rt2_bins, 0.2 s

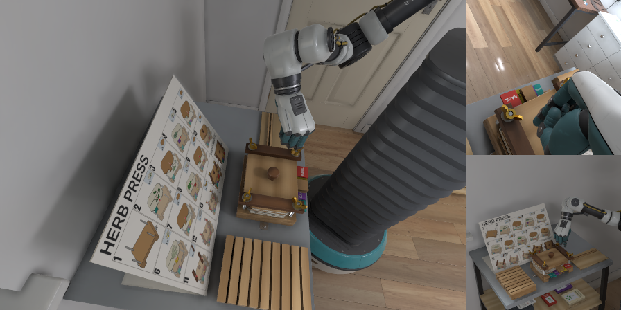R 441 -277 159, 0 0 -100, 31 95 0, 0, tips 21 44 80, 18 46 124, 7 44 74, -10 41 66, -22 39 60. Base. Camera 841 -142 608, -46 -37 -80, -70 71 8

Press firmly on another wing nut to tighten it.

0 121 141 122 127 129 163 255 128 128 128 128 128 128 128 128 128 128 128 128 128 128 128 128 128 128
